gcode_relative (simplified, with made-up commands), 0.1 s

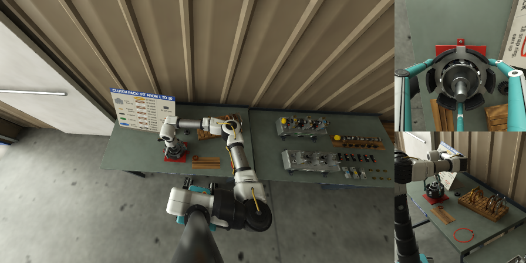R 340 248 83, 0 0 -100, 93 -37 0, 152, tips 0 -81 199, 71 42 200, -72 42 200. Base. Camera 39 11 1121, 42 8 -91, 20 -98 0

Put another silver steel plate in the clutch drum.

G91 G1 X0.0 Y0.0 Z0.0 A0.0 B0.0 C0.0 S137.1
